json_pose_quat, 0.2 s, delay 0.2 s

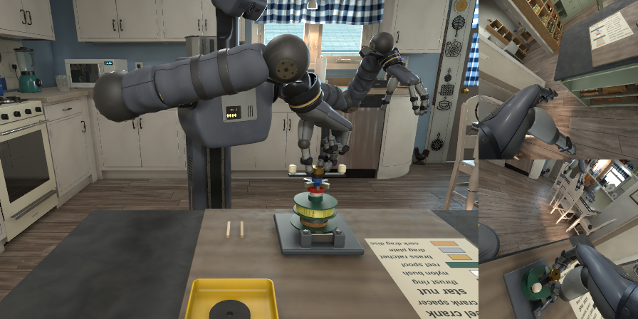R 552 -82 157, 0 0 -100, -7 100 0, 25, tips 15 26 124, 24 66 125, 7 66 125, -10 41 66, -21 39 59. L 378 425 212, 0 0 -100, -100 0 0, 96, tips 15 12 123, 21 -106 124, 4 -106 125, -13 -107 122, -28 -104 102. Base. Camera 989 -514 344, -83 49 -28, 51 86 0
{"right": {"position": [0.552, -0.082, 0.157], "rotation": [0.001, 0.036, -0.999, -0.001], "gripper": 0.025, "thumb": [0.015, 0.026, 0.124], "index": [0.024, 0.066, 0.125], "middle": [0.007, 0.066, 0.125], "ring": [-0.010, 0.041, 0.066], "little": [-0.021, 0.039, 0.059]}, "left": {"position": [0.378, 0.425, 0.212], "rotation": [0.000, 0.707, -0.707, 0.000], "gripper": 0.096, "thumb": [0.015, 0.012, 0.123], "index": [0.021, -0.106, 0.124], "middle": [0.004, -0.106, 0.125], "ring": [-0.013, -0.107, 0.122], "little": [-0.028, -0.104, 0.102]}, "base": [0.000, 0.000, 0.000]}

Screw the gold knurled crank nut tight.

{"right": {"position": [0.552, -0.082, 0.158], "rotation": [0.001, 0.097, -0.995, 0.001], "gripper": 0.007, "thumb": [0.015, 0.028, 0.124], "index": [0.023, 0.063, 0.125], "middle": [0.006, 0.060, 0.125], "little": [-0.021, 0.039, 0.058]}, "left": {"position": [0.378, 0.425, 0.211]}}
